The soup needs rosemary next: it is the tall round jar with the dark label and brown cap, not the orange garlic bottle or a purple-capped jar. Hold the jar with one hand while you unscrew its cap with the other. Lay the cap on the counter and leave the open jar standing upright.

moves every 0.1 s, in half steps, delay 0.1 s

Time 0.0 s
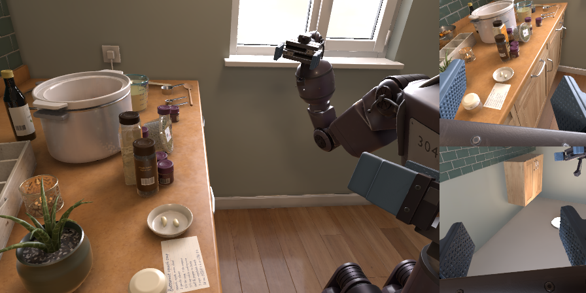C528 R549544464455507411589509455094e604621501 L539541317447507584580536548094e621557216

hold
R490496492502502496500 L496506505503502501500
R475492478503504489500 L489514513508502502500e486496499
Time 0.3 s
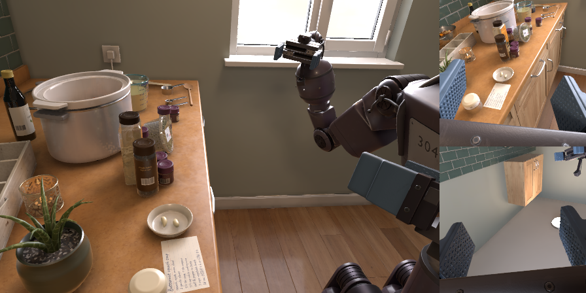C528 R549544464454507411589509455094e604621501 L539541317447507584580536548094e621557216

R459486464506506482500 L480524521514504503500e474492499
R449482454507506477500 L474534527516504504500e459508502
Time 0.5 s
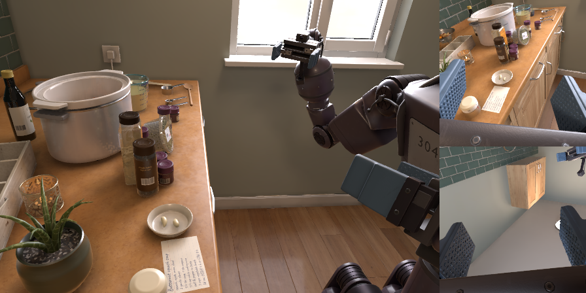C528 R545543461453511412588506454094e603618503 L538543319447503585580535548094e619557216

R443478448509508476500 L470538535518502503500
R438478444508508474500 L468544540518502503500
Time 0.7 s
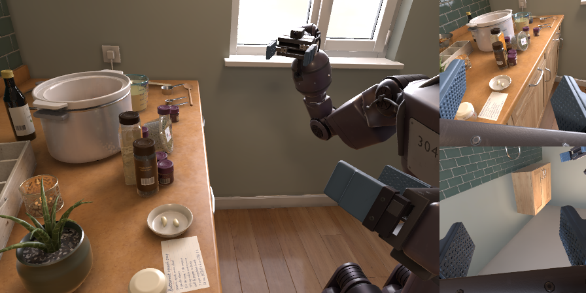C528 R540541456453517414588500452094e601612507 L535546322448497586580533549094e615557216

R436476445508508474497 L470546546517502501500
R435474443508508472500 L474548553518500499500
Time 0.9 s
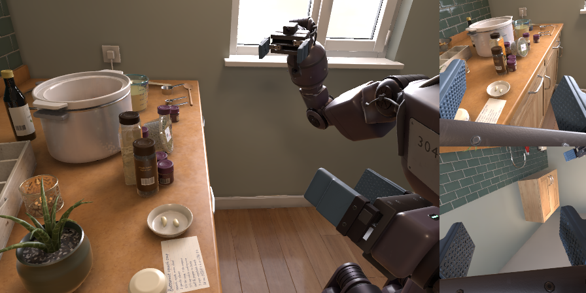C528 R534538450452524416586493449091e597603512 L531551326449491586580531551094e608562217

R434472442509508469500 L477546558515500498500
R434472442509508469500 L478546565511498496500
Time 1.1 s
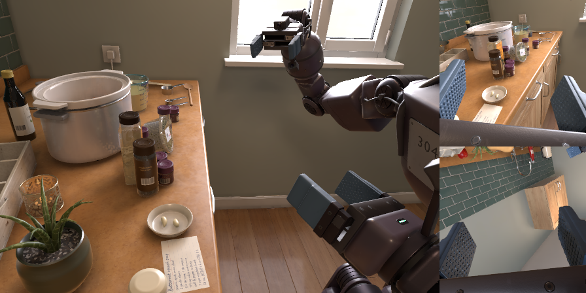C528 R527536444453532418584486447091e592592516 L529555332449486585580527553094e600568219

R432472441508508467497 L477546570509494492500
R436476445509510469500 L475540571506492491500
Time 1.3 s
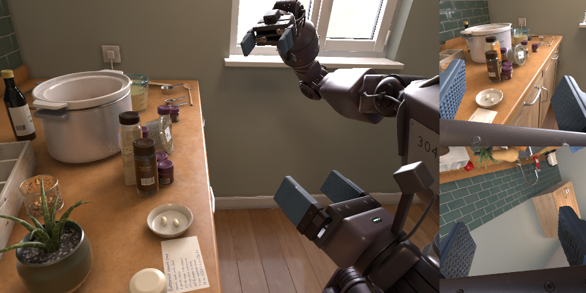C528 R520533438455540420580479444088e587578519 L526560338448483584580524555094e592572222

R443482453510512470500 L471538569502492492500
R457488463511512475500 L471530557499492491500
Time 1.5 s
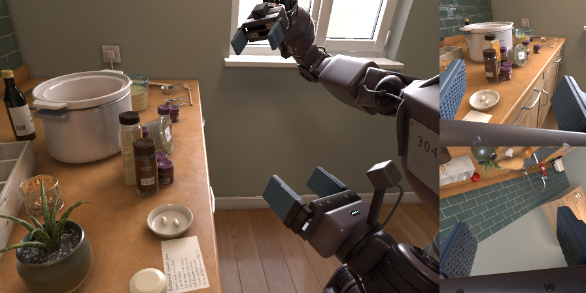C528 R514531433457548423575472440088e584562520 L523564346445482581579520558094e582572226

R471492475507512481500 L475522543499494494500
R480496486506510487500e504428491 L476516531499496494500
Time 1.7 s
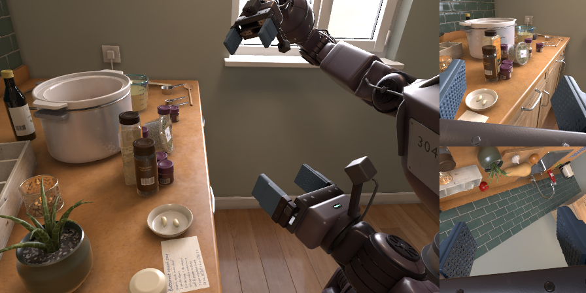C528 R509530429458554427570468436088e582547519 L520567351442484580578518560094e573573230

R484498489505508490500e488458488 L479514527500496496500
R481498488505508490497e478480490 L476514526500496496500
